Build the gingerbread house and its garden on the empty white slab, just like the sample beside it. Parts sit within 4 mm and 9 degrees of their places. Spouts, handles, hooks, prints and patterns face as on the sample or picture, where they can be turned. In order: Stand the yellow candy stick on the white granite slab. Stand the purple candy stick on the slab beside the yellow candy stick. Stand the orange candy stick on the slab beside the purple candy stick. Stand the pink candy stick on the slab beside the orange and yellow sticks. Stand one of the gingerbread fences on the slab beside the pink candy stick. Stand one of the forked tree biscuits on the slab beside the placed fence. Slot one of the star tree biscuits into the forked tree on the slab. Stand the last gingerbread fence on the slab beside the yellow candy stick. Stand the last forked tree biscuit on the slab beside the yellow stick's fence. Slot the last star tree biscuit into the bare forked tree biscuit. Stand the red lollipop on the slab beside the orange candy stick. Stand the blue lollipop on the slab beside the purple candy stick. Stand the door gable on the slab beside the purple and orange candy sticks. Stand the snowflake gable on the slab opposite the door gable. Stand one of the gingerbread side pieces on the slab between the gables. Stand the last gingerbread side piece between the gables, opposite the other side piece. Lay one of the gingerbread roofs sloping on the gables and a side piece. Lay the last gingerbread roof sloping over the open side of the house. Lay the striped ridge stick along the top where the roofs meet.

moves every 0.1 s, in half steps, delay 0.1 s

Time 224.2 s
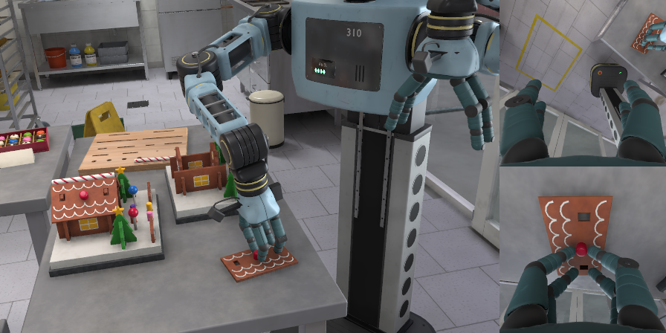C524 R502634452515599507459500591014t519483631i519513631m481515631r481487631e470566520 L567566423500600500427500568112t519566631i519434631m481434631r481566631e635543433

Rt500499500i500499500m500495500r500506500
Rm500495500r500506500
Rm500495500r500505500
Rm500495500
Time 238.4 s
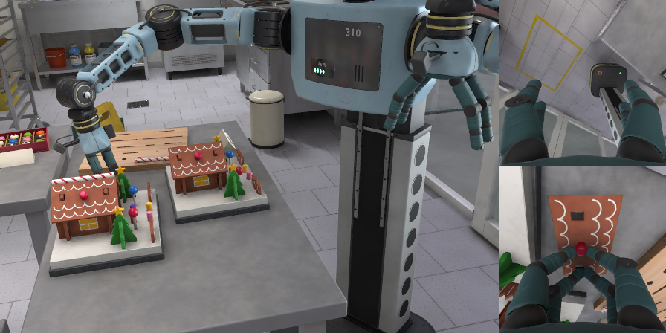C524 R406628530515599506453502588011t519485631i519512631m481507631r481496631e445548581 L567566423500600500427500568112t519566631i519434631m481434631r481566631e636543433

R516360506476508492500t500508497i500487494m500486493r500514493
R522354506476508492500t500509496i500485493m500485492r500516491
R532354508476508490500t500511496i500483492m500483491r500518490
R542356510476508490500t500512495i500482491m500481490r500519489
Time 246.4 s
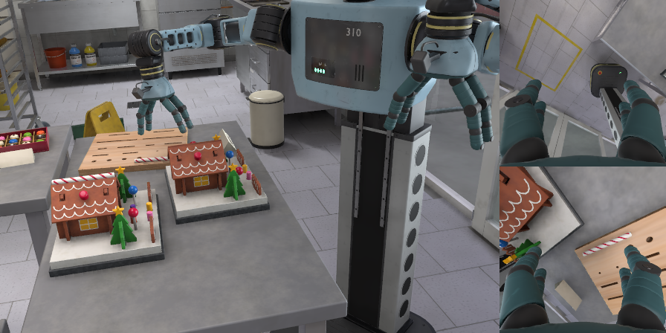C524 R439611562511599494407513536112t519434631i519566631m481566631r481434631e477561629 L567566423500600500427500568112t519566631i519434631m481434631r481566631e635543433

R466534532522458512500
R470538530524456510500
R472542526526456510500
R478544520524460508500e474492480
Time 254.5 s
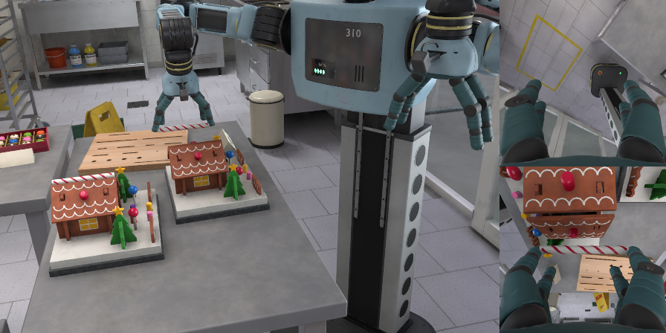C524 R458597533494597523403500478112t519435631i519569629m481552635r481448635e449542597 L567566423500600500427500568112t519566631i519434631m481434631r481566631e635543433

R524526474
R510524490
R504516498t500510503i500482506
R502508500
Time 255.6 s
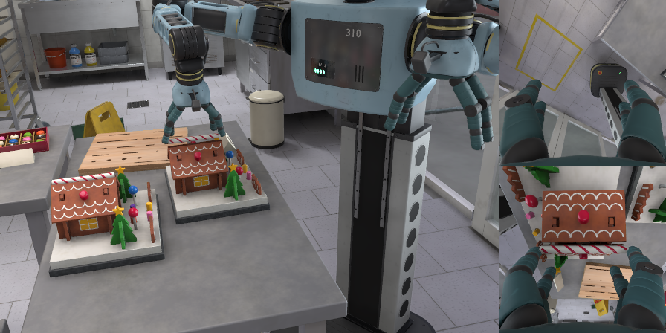C524 R463601526495597522403500476112t519435631i519569630m481552635r481448635e447540589 L567566423500600500427500568112t519566631i519434631m481434631r481566631e635543433

hold
R502500504
R504502504
R506504506500500498500
R504506504
R502508504
R502510502
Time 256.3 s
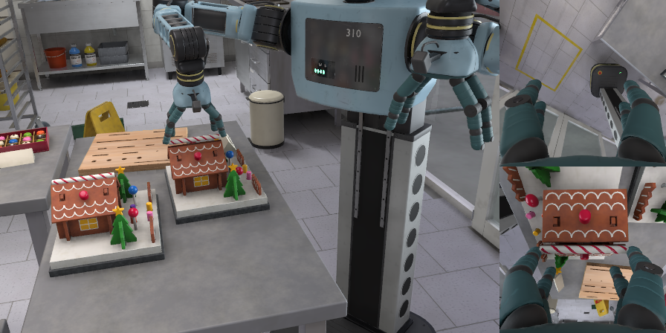C524 R463601527496598522403501476112t519435631i519569630m481552635r481448635e447541589 L567566423500600500427500568112t519566631i519434631m481434631r481566631e635543433

R502510502
R502510502
R502508502
hold
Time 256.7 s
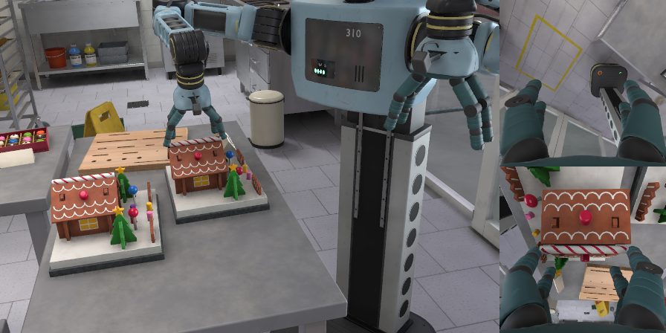C524 R463603527496598522403501476112t519435631i519569630m481552635r481448635e447541589 L567566423500600500427500568112t519566631i519434631m481434631r481566631e635543433

hold
R500502502
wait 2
Rt500505502i500491504
Rt500501500i500499500
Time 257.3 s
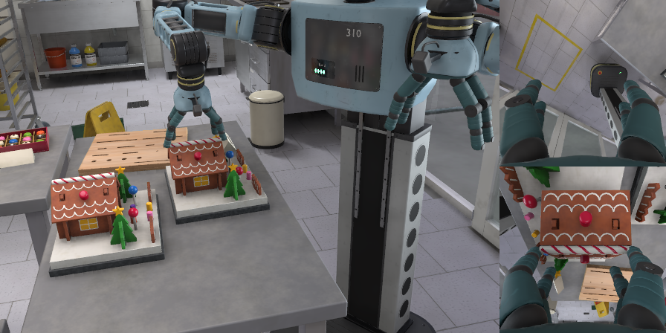C524 R463604527495598521403501476112t519435631i519570629m481552635r481448635e447541589 L567566423500600500427500568112t519566631i519434631m481434631r481566631e635543433

Rt500498500i500502499m500502500r500498500
Rt500496499i500504498m500505499r500495499
Rt500489494i500509494m500515495r500485495
Ri500508494m500518493r500482493
Rt500494496i500502498m500517492r500483492
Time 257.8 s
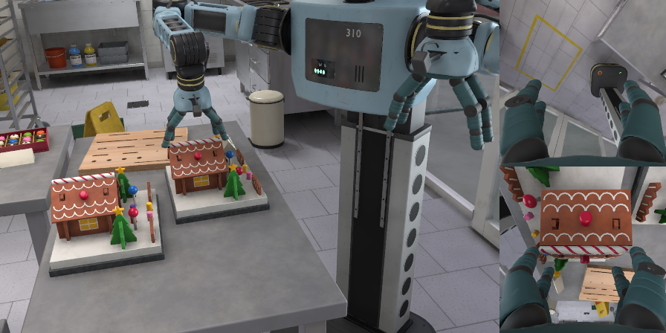C524 R463604527496598522403501476112t519429629i519574627m481557634r481443634e447542589 L567566423500600500427500568112t519566631i519434631m481434631r481566631e635543433

Rm500511494r500489494
Rm500507496r500493496
hold
R500496502
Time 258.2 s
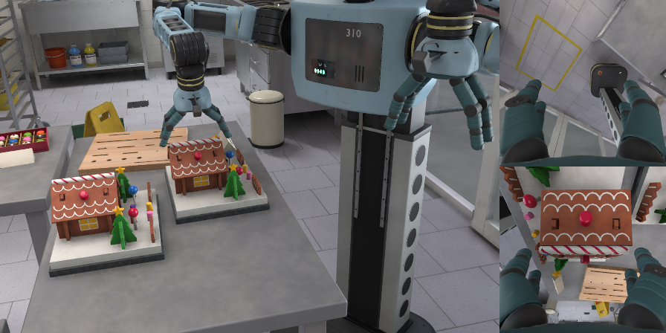C524 R463604527496598522403501476112t519423625i519577625m481574627r481426627e447542589 L567566423500600500427500568112t519566631i519434631m481434631r481566631e635543433

R502492500
R502482498m500501499r500499499
R502472496
R502456496
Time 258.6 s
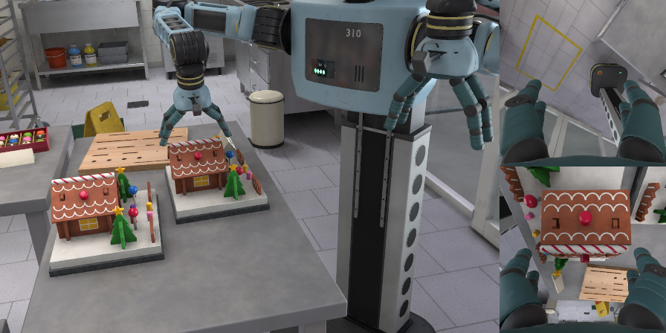C524 R463603527496598522403501476112t519423625i519577625m481575626r481425626e447541589 L567566423500600500427500568112t519566631i519434631m481434631r481566631e635543433

R502438498
R502426498
R502420500
R502430502e504474498
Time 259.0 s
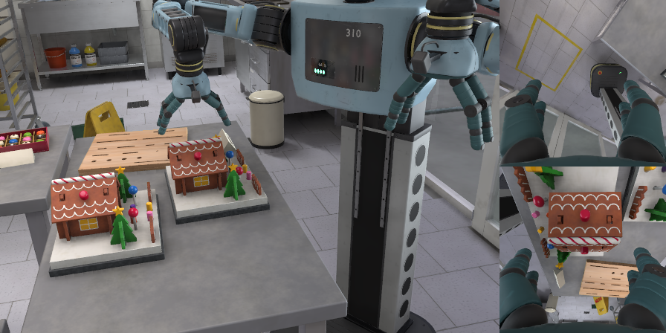C524 R464594526496598521403501476112t519423625i519577625m481576625r481424625e447539588 L567566423500600500427500568112t519566631i519434631m481434631r481566631e635543433

R500448502e504476496
R500468502
hold
hold
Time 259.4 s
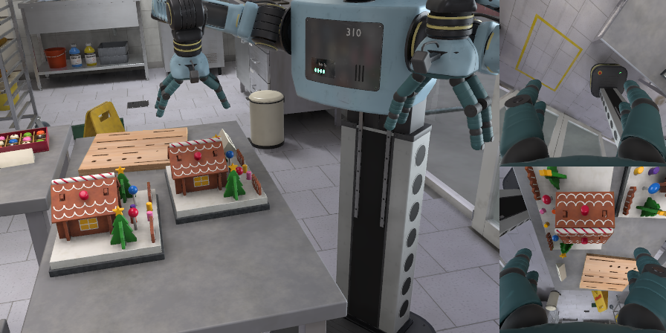C524 R464585526496598521403501476112t519423625i519577625m481576625r481424625e448535588 L567566423500600500427500568112t519566631i519434631m481434631r481566631e635543433

hold
hold
hold
hold
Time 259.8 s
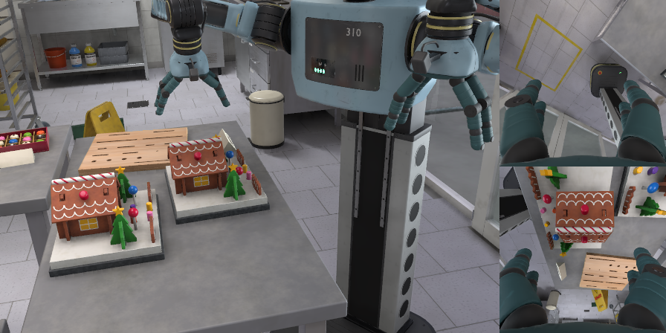C524 R464584526496598522403501476112t519423625i519577625m481576625r481424625e448535588 L567566423500600500427500568112t519566631i519434631m481434631r481566631e635543433

hold
hold
hold
hold
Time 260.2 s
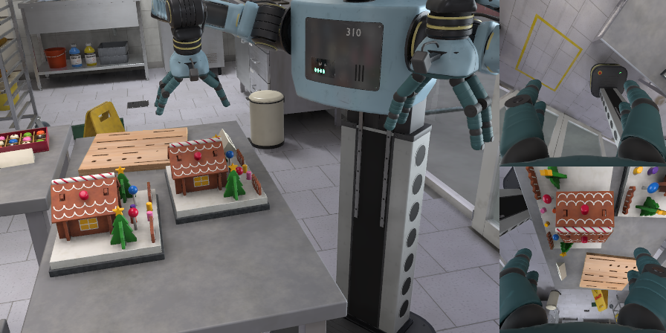C524 R464584526496598522403501476112t519423625i519577625m481576625r481424625e448535588 L567566423500600500427500568112t519566631i519434631m481434631r481566631e635543433

done
